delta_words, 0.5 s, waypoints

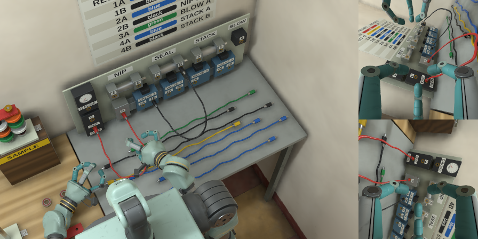R -163 1550 829, -61 42 67, -2 -85 52, 42, tips 0 -29 132, 25 14 132, -25 14 132. L -314 1625 769, 52 -12 85, 68 66 -32, 42, tips 0 29 132, 25 -14 132, -25 -15 132. Base. Camera 1761, -1 86 51, 100 1 0

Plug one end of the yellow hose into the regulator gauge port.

R right 0 open 1t500500499i500500500m500500500 L right 112 down 48 near 13 tipnear 1 cw 22 tipleft 28 close 1t500501500i500500500m500500500 B500500500
